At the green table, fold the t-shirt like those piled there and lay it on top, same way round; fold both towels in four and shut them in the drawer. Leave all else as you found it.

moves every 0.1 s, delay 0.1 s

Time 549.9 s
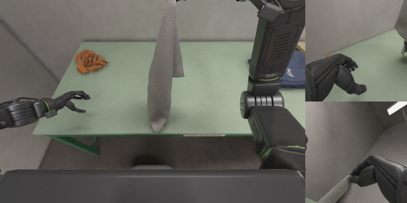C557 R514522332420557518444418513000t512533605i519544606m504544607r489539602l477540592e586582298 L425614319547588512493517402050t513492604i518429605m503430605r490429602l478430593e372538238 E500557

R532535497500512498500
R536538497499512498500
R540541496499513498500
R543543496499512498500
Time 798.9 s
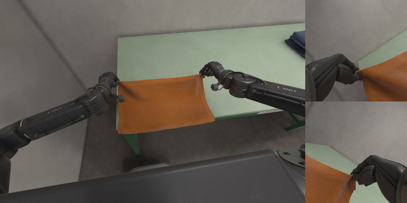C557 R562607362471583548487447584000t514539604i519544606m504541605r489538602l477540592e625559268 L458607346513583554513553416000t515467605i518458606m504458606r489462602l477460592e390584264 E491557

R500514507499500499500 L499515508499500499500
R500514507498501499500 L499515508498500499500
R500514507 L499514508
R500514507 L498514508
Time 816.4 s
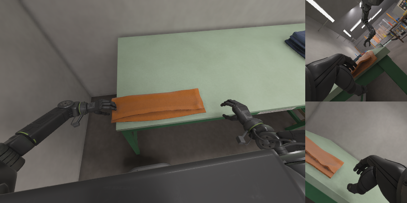C557 R585625319478582553487444582036t513515604i518563605m503563605r490564602l477566592e627536259 L444643326568573512429569486052t513493605i518428605m503428605r489428602l478430593e391593256 E491557

L504499500501500495500t500496500i500506500m500505500r500505500l499498498e508510499
L503498499501500495500t500496500i500505500m500505500r500505500e508511498
L503498499501500495500t500496500i500505500m500505500r500505500l500494498
L503498500t500496500i500505500m500505500r500505500l500494499
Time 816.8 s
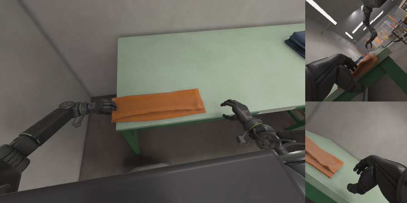C557 R585625319478582553487444582036t513515604i518563605m503563605r490564602l477566592e627536259 L446642327571569513432573487043t513489605i518433605m503433605r489433602l477430592e393595256 E491557

L503498500t500496500i500505500m500505500r500506500e505507498
L503497500t500496500i500505500m500505500r500506500
L503497499t500496500i500505500m500505500r500506500
L503497499t500496500i500505500m500505500r500506500
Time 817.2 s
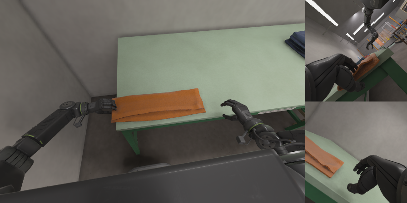C557 R585625319478582553487444582036t513515604i518563605m503563605r490564602l477566592e627536260 L447642327573567514434574488033t513484605i518438605m503439605r489439603l477425591e395597255 E491557

L502497499t500496500i500505500m500505500r500506499
L502496499t500496500i500505500m500505500r500506499
L502496499t500496500i500505500m500506500r500506499
L502496500t500495500i500505500m500506500r500505500
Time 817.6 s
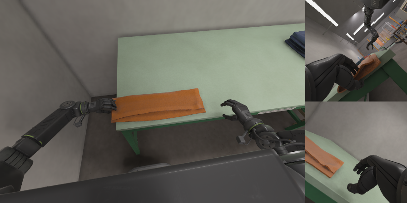C557 R585625319478582553487444582036t513515604i518563605m503563605r490564602l477566592e627536259 L448640327573567514434574488024t513480605i518444605m503444606r489445602l477425591e395597255 E491557

L502497500500500501500t500495500i500506500m500506500r500505500
L501497500t500496500i500506500m500506500r500505500
L501497499500500502500t500495500i500506500m500507499r500505500
L501497499499500502500t500495500i500507500m500507499r500506500
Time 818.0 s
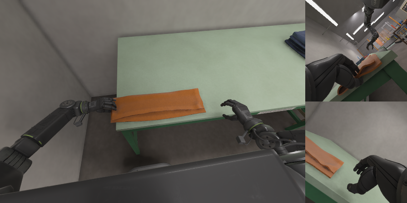C557 R585625319478582553487444582036t513515604i518563605m503563605r490564602l477566592e627536259 L448639327573568513434574488013t513475605i518449606m503450606r489451602l477425591e394597255 E491557

L501497499499500503500t500495500i500507499m501507499r500506500
L501497499t500495500i500508499m501507499r500506500
L500497499500500503500t500493499i500508498m500507499r500507499
L500498499500500503500t500492499i500508498m500507499
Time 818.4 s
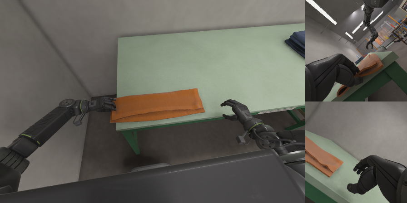C557 R585625319478582553487444582036t513515604i518563605m503563605r490564602l477566592e627536259 L448638327571570513432572487006t513473606i518454606m503454607r489457603l477425591e393596254 E491557

L500498499500500503500t500494498i499504498m500503498l500501500
Lt502479493i498511496m501507496l500502501
Lt504464483i497519491m501511494l500503501
Lt506456474i497523487m501514492
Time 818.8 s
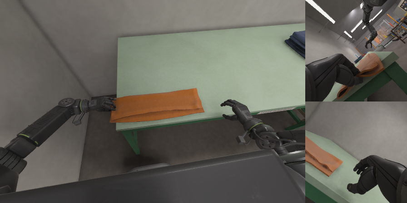C557 R585625319478582553487444582036t513515604i518563605m503563605r490564602l477566592e627536259 L448638327569572513430570487003t512472606i517458606m503456606r489460602l477426592e392595254 E491557

Ll500501500
Lt506459475
hold
Ll500501500
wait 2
L501497499499500502500
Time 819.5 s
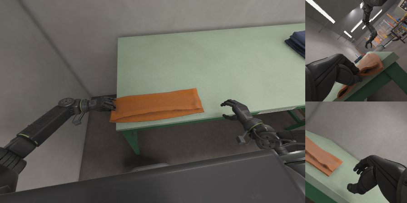C557 R585625319478582553487444582036t513515604i518563605m503563605r490564602l477566592e627536259 L448638327569572513430570487001t513470605i519457606m505455607r489460602l476428592e392595254 E491557

L501494499499500503500
L502491500499500504500l501501500
L502489500500500504500
L502486500500500504500
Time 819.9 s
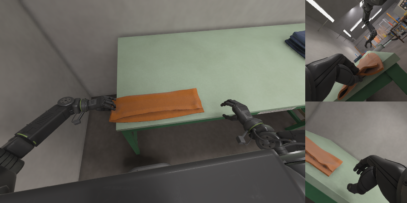C557 R585625319478582553487444582036t513515604i518563605m503563605r490564602l477566592e627536259 L449637327567573512428568486001t513470605i518457606m505455607r489460602l477429592e391594254 E491557

L502485499499500504500
L503483499499500506500
L504482500499500507500
L506479500499500508500
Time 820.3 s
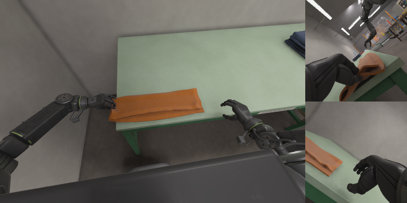C557 R585625319478582553487444582036t513515604i518563605m503563605r490564602l477566592e627536259 L449633327563577511425564486001t513469605i518457606m505454607r489460602l477430592e389591253 E491557

L507478500499500509500e490481505
L508476500499500509500e490479506
L509474501498500509500
L510472501498500509500
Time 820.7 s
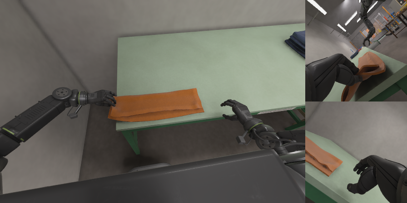C557 R585625319478582553487444582036t513515604i518563605m503563605r490564602l477566592e627536259 L451626327555583510419556485001t513470605i518458606m505455607r489460602l477430592e386585254 E491557

L511472501498500509500
L508479500
hold
hold
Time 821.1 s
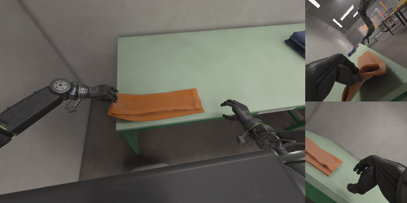C557 R585625319478582553487444582036t513515604i518563605m503563605r490564602l477566592e627536259 L454618328547588509414548484001t513470605i518458606m505455607r489460602l477430592e383580256 E491557

hold
L500499499
hold
L501497499500500501500
L504488499500500502500
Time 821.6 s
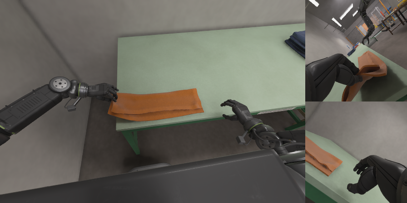C557 R585625319478582553487444582036t513515604i518563605m503563605r490564602l477566592e627536259 L455617328547588508413547484001t513470605i518458606m505455607r489460602l477430592e383579257 E491557

L508478499500500504500
L512470498500500505500
L514466498499499505500
L514464498499499505500
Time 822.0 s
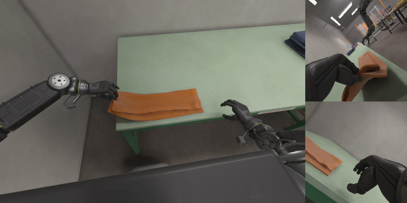C557 R585625319478582553487444582036t513515604i518563605m503563605r490564602l477566592e627536259 L457612328544590508412544483001t513470605i518458606m505455607r489460602l477430592e383577258 E491557

L514463498499499505500e498481511
L514463498499500505500e499480513
L514463498499500505500
L514463498499500505500
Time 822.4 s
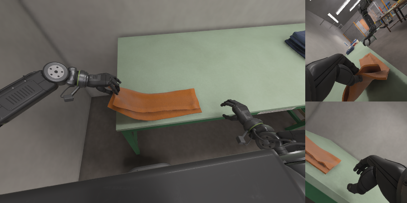C557 R585625319478582553487444582036t513515604i518563605m503563605r490564602l477566592e627536259 L461601328538592507410539482001t513470605i518458606m505455607r489460602l477430592e382571261 E491557

L514463497499499505500
L513463497499499505500
L513462496499499505500i497522488
L513462497
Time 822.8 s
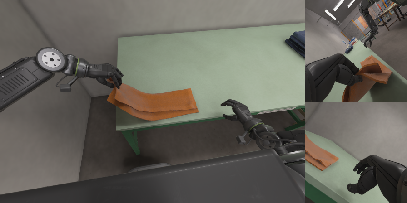C557 R585624319478582553487444582036t513515604i518563605m503563605r490564602l477566592e627536259 L465590327533594506408534481001t513470605i518458605m505455607r489461602l477430592e383565265 E491557

L514462496500500503500
L514462496500500503500e506478515
L513461496499500503500e507479515
L513460496499500503500e508477516
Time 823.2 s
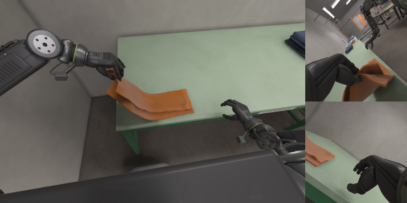C557 R585624319478582553487444582036t513515604i518563605m503563605r490564602l477566592e627536259 L470578326529596506407530480001t513470605i518458606m505455607r489461602l477430592e384559270 E491557

Re501502496 L513460495499500503500
L513460495500499503500
L513460495500499503500
L513462495500499503500
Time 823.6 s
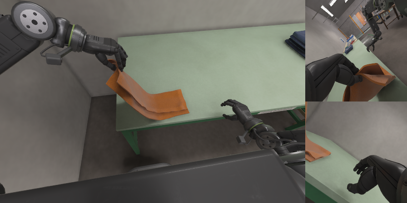C557 R585624318478582553488444582036t513515604i518563605m503563605r490564602l477566592e627536258 L474566325526597505406526480001t513470605i518458606m505455607r489461602l477430592e387552275 E491557

L512463495499500503500
L511464494499500503500
L511465494499499503500
L510467494
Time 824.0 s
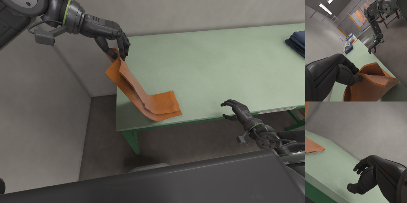C557 R585625319478582553487444582036t513515604i518563605m503563605r490564602l477566592e627536258 L478554324522597505405523479001t513470605i518458606m505455607r489461602l477430592e390545279 E491557

L509468494
L509469495501499499500
L508470495
L508470495
